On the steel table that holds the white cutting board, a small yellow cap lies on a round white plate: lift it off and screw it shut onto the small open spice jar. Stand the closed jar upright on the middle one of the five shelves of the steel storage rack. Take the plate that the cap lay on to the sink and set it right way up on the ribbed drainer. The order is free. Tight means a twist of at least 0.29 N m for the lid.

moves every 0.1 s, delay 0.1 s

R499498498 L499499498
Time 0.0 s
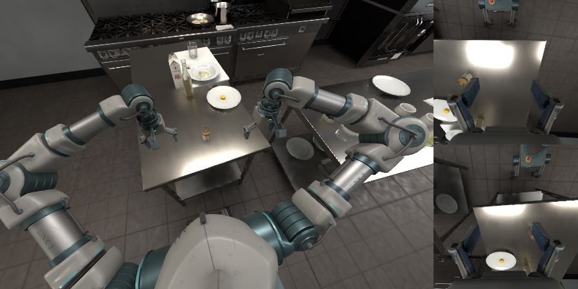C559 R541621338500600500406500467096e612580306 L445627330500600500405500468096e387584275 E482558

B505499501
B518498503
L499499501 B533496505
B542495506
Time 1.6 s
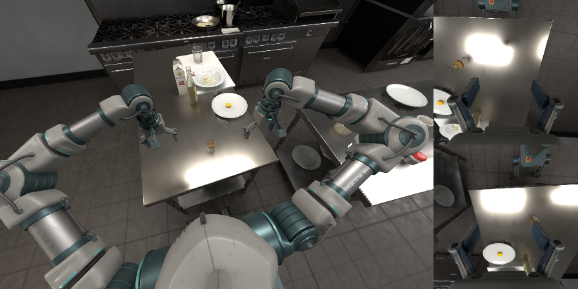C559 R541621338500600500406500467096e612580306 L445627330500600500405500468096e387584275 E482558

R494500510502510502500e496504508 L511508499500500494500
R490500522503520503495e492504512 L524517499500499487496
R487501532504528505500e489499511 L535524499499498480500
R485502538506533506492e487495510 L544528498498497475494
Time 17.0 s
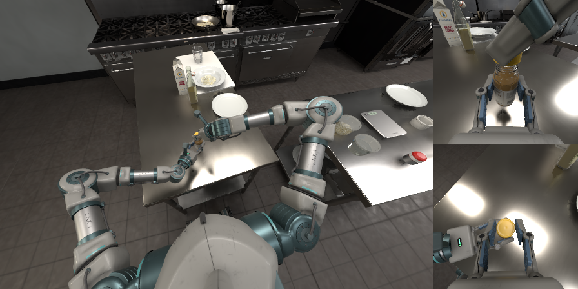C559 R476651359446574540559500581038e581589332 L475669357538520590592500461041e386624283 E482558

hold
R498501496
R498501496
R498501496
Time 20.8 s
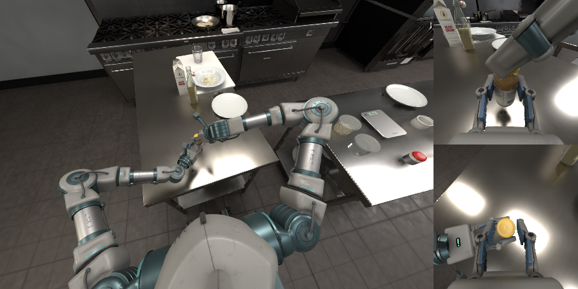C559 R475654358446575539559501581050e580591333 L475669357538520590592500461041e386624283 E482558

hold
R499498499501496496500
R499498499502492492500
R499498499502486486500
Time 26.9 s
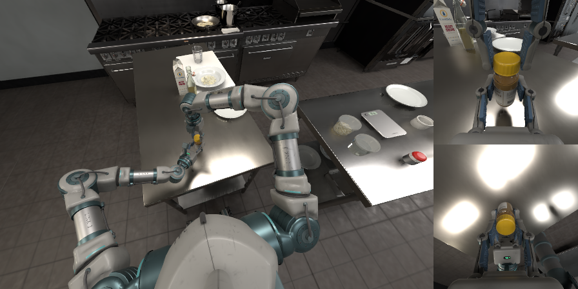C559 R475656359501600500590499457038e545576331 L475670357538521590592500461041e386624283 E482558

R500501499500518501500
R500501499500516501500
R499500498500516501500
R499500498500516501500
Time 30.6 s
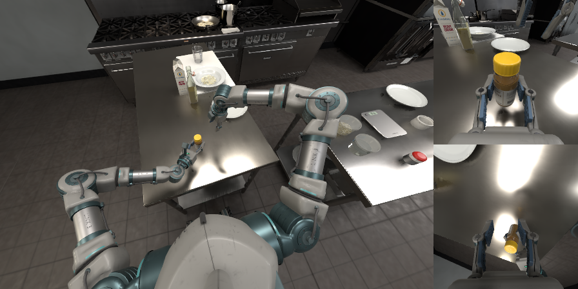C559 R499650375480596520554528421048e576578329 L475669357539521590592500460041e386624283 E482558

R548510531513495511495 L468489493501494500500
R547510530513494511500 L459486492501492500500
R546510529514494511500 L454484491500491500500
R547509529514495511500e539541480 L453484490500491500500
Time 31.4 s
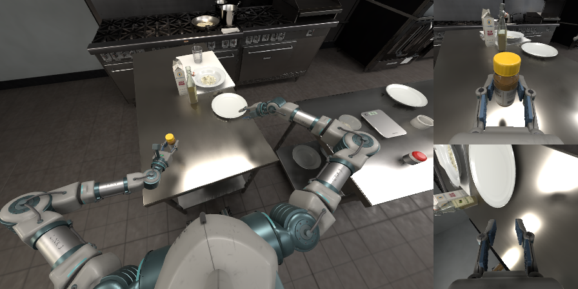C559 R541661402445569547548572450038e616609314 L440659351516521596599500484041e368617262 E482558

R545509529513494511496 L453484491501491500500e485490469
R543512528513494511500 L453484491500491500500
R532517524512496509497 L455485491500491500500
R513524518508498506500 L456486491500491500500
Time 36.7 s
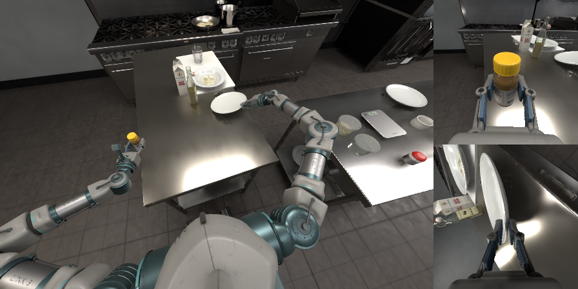C559 R543668429441569543556572459012e596612331 L404648344491520598600501509041e358612234 E482558

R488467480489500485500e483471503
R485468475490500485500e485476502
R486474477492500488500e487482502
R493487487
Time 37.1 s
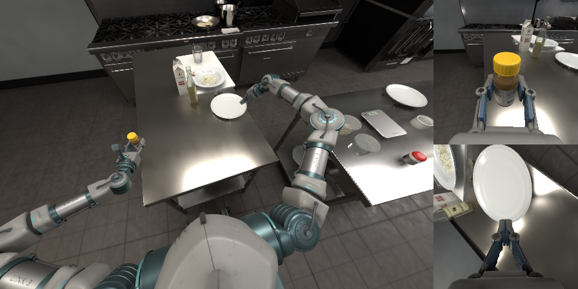C559 R539654422458585531569552450000e591598331 L404648344491520598600501509041e359612234 E482558

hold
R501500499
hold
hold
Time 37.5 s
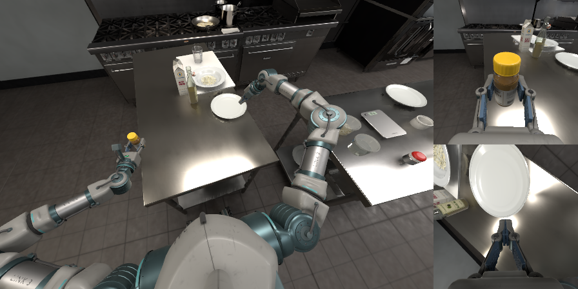C559 R537651419463588528571547448000e590596331 L405649345491520598600501509041e359612234 E482558

R510508498504500506510
R521518499509500511515
R528524499511500514500
R529525499511500516513
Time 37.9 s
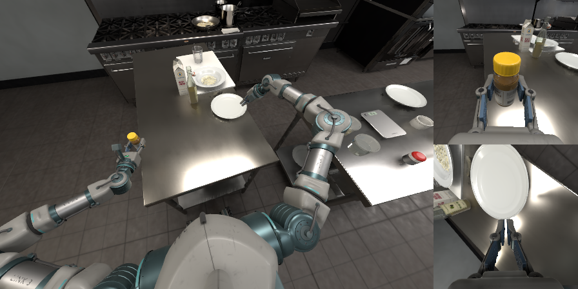C559 R541655419456583533567555451011e598600328 L405649345492520598600501508041e359612234 E482558

R529526499511500516500
R528526499511500516507
R525526499512500516500
R520527500511501515500
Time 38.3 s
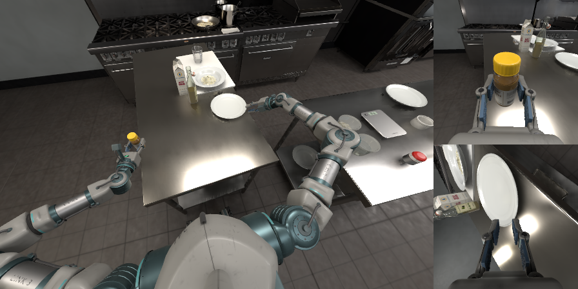C559 R552667419438565545552576462030e611615321 L404648345492520598600501509041e358612234 E482558

R510525501509501511500
R501521501507500508500
R497512500
hold
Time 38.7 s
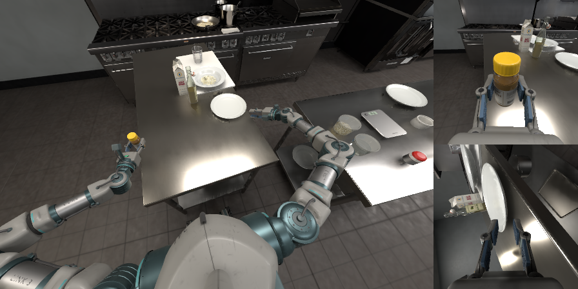C559 R557679420429546552537589472030e613628317 L404648345491520598600501509041e358612234 E482558

hold
hold
hold
hold
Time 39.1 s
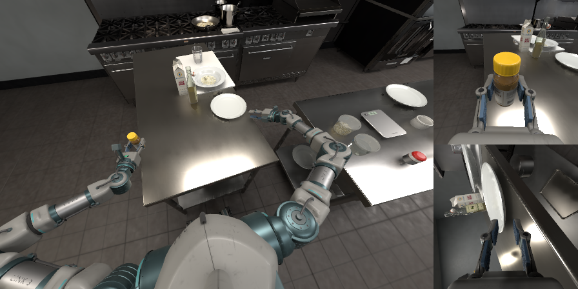C559 R557680420428546553537589473030e613629318 L404648345491520598600501509041e358612234 E482558

R499499499
R499500499
hold
hold
R498498500500501500497
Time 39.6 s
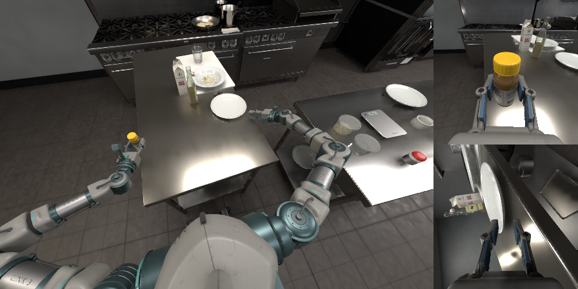C559 R557681420428546553537589473030e613630318 L404648345491520598600501509041e358612234 E482558

R490502506
R481505511
R479505513
R482503512
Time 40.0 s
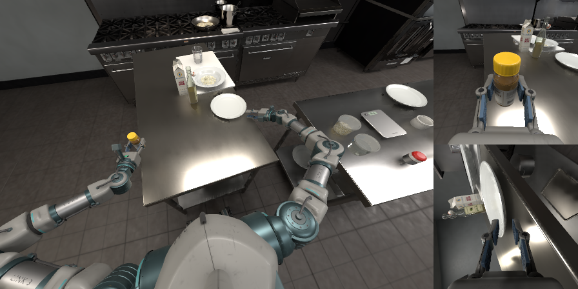C559 R552683424428546553537589473027e609631321 L404648345491520598600501509041e358612234 E482558

R484502510
R485501509
R485501509
R486500508
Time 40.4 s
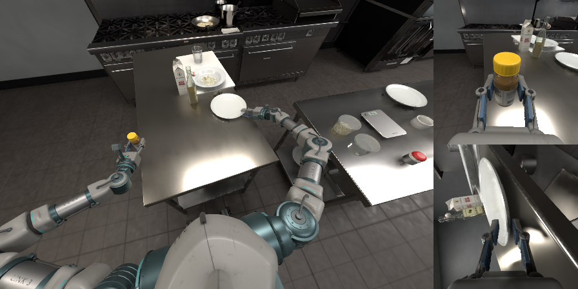C559 R545684429428546553537589473027e602633326 L404648345491520598600501509041e358612234 E482558

R491499504
R497498500500501501500
hold
R499498498500500500473
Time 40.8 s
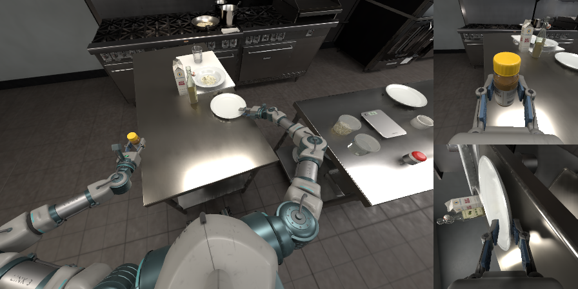C559 R543685431429545553536589473027e599634328 L404648345491520598600501509041e358612234 E482558

hold
R499497499
hold
hold
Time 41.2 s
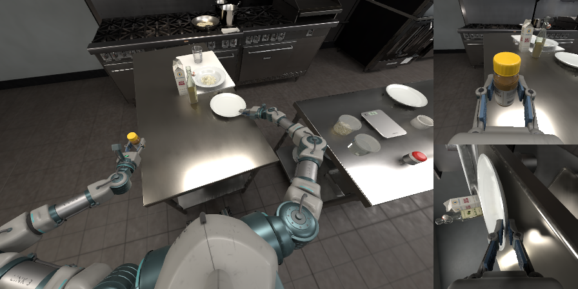C559 R542686431429546553537589472009e598634328 L404648344491520598600501509041e358612233 E482558

hold
hold
R499495498502500502500
hold
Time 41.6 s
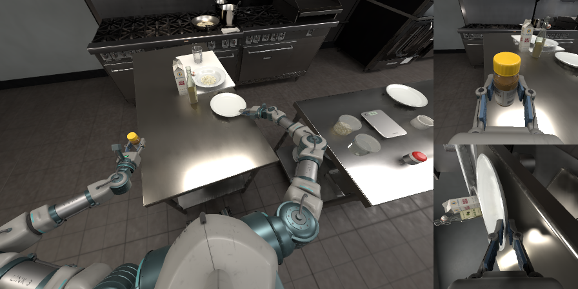C559 R543686431429548553538588471008e598633328 L404648344491520598600501509041e358612233 E482558

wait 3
R500494497
R500493496
hold
R499494497
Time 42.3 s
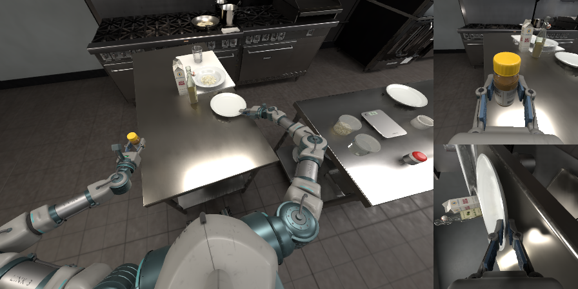C559 R543685431429547553538588471008e599633328 L404648344491520598600501509041e358612233 E482558

hold
hold
R497482498498500497500
R496469497494499491500e494465509
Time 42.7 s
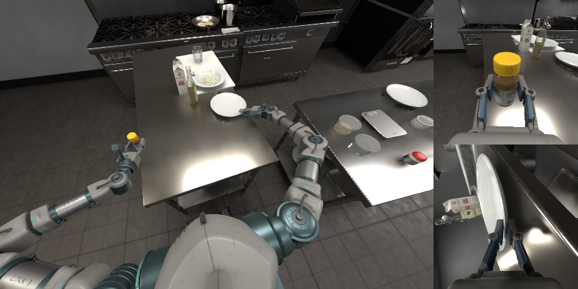C559 R543685430429547553538588471008e599633328 L404648344491520598600501509041e358612233 E482558

R495462496492499489500
R495461494492499488500
R493461492492499488500
R491462490492499488500
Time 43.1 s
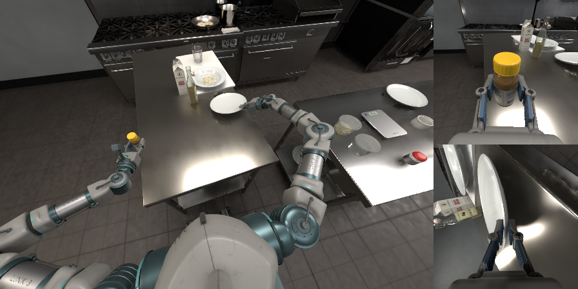C559 R542673430440566545553575460009e596615331 L404648344491520598600501509041e358612233 E482558

R489464485491499488500
R487463481491500488500e486477503
R484463477492500488500e488482502
R483464473492499489500e488483501
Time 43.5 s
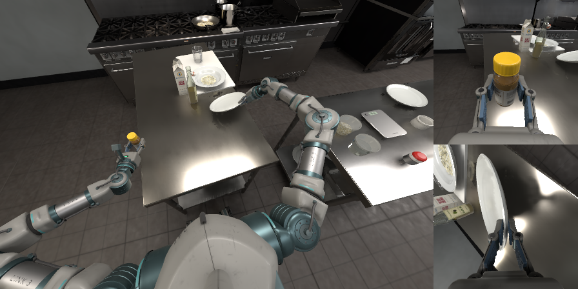C559 R538659425456584533567555450008e589600332 L404648344491520598600501509041e359612233 E482558

R481466469493499491500
R480468468494499492500
R479471466494499492500
R479473465495500493500e491485498
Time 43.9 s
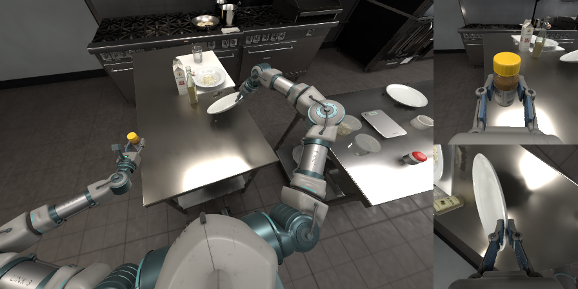C559 R530645413472593522575536444007e585590331 L405648344491520598600501509041e359612233 E482558

R477476464496500496500e497491497
R475479464498499498500
R473482463
R472484462
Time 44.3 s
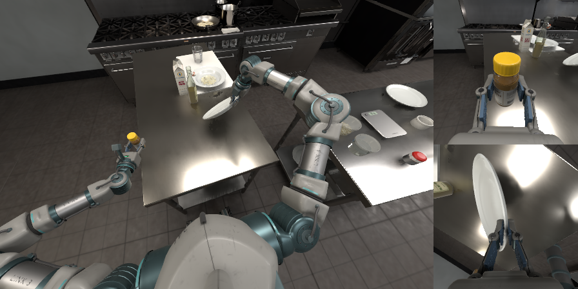C559 R521636399481597515578524442007e583583329 L405648344491520598600501509041e359612233 E482558

R472485462
R472485463
R472485463
R473485464500500501500
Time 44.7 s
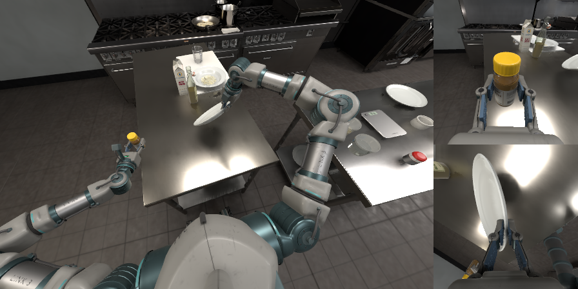C559 R509631383481597515578524442007e582578326 L405648344491520598600501509041e359612233 E482558

R478488470e490488496
R484490478e493491497
R493493488e497497499
hold
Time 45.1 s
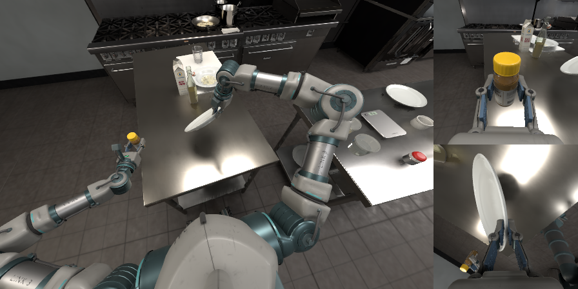C559 R499627371482597514578523442007e579572325 L405648344491520598600501509041e359612234 E482558

hold
hold
R501496499502500502500
hold
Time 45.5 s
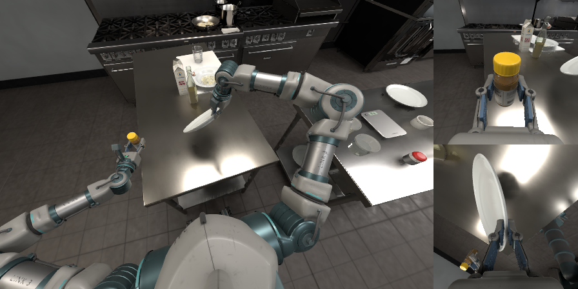C559 R498627370482597514578523442007e579572324 L405648344491520598600501509041e359612233 E482558

E505499
R501497498501500502500 E519496
E540492
R501496499502500502500 E565487
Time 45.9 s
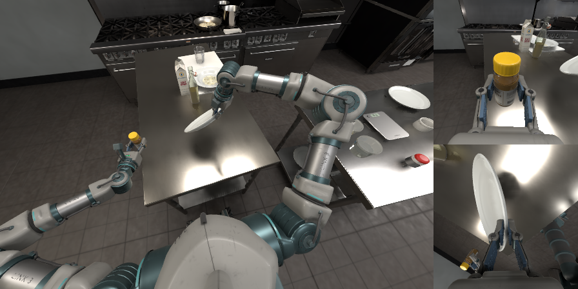C558 R501627370481597515576524440007e581572322 L407648347494520598600501506041e359612237 E483557

E591482
E615477
E635473
E652470
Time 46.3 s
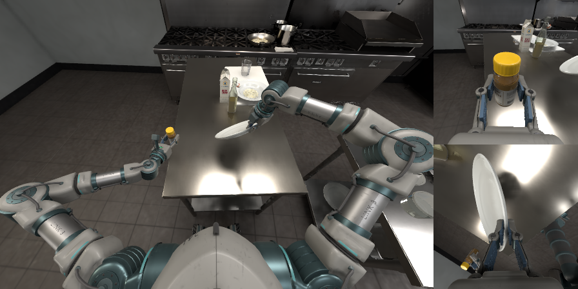C554 R548628361487597521551525418007e607573288 L451650371528520594596501472041e369613284 E503553

E665467
E674465
E677464
E676465
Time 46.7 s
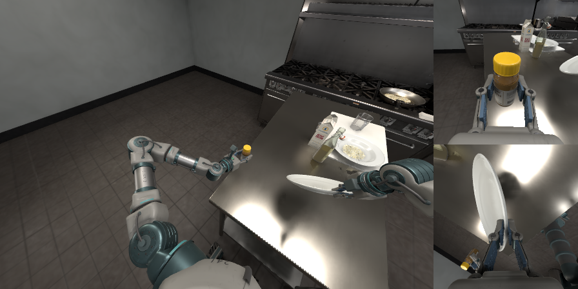C546 R618631299504597524487525404007e617576206 L551652368581520554556501417041e432616355 E543546

E670466
E660468
E645471
E626475
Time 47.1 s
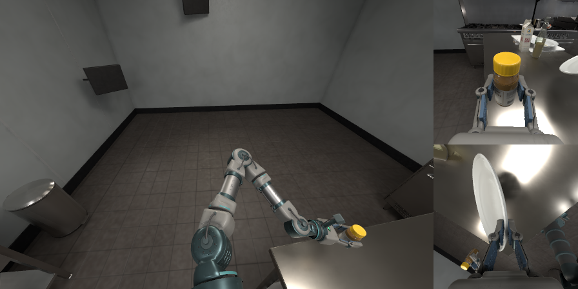C538 R632634198519597515425525439007e567579131 L630655295597520484483501401041e534618367 E586537

E604479
E580484
E553489
hold
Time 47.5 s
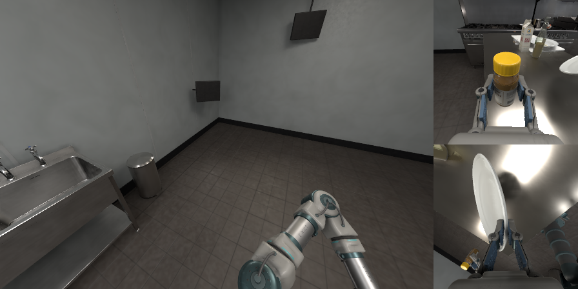C532 R601636138524597504405525482007e512581111 L645657225577520440438501421041e595620333 E614531

hold
hold
hold
hold
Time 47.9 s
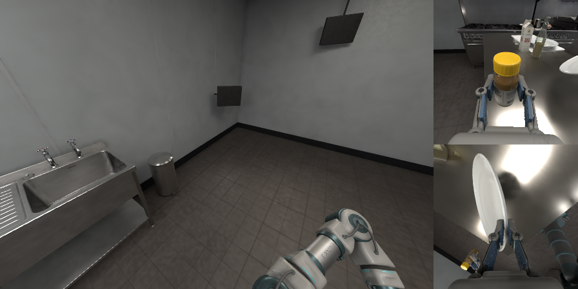C531 R591636129525597502403525492007e500581110 L644657210571520432431501428041e605621323 E620530

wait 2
B499500501
B496500506
B492501513
B488501520
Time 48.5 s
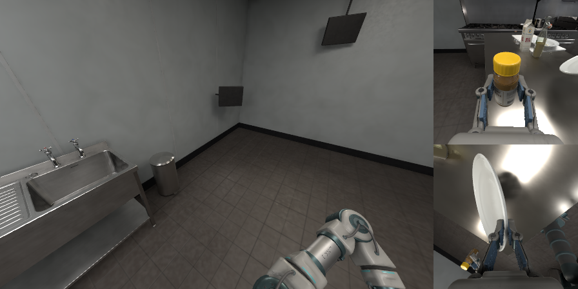C531 R591636129524597502403525492007e499581110 L644658210571521433431501428041e605621323 E620530

B483501527
B478501534
B474502541
B471502548
